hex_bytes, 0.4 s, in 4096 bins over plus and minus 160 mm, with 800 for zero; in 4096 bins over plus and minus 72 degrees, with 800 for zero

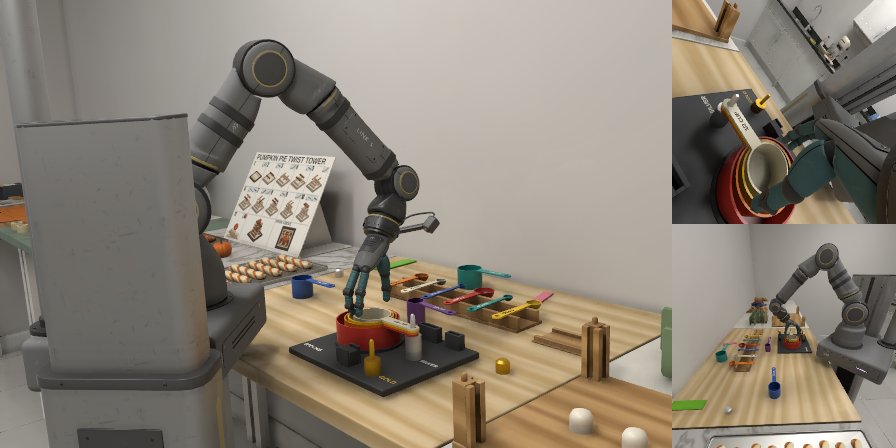R 40 358 1135, -1 100 2, -63 1 -77, 73, tips 13 -4 104, 18 82 105, 4 82 105. Base. Camera 444, -1 19 98, 100 6 0

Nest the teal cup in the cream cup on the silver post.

7FF8006BE80080080012F800800800800800800800800800800800800
